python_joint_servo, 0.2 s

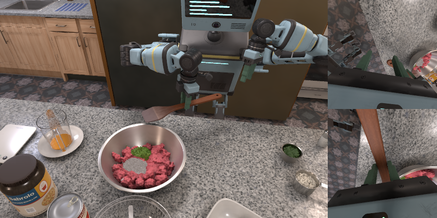R joints 138 25 -87 94 -74 103 -50, 493 -101 170, 3 -7 -100, 86 51 0, 29. L joints 149 44 -76 122 -64 97 -36, 376 148 252, 23 -14 -96, 84 -48 27, 58. Torso joints 389. Camera 1286 -38 798, -76 -15 -64, -18 98 -2
right.servo_j([2.409, 0.431, -1.520, 1.642, -1.296, 1.790, -0.872])
right.gripper.move(0.029)
left.servo_j([2.602, 0.776, -1.321, 2.128, -1.116, 1.695, -0.633])
left.gripper.move(0.058)
torso.move(0.389)

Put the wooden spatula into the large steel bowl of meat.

right.servo_j([2.389, 0.450, -1.507, 1.556, -1.334, 1.809, -1.132])
right.gripper.move(0.000)
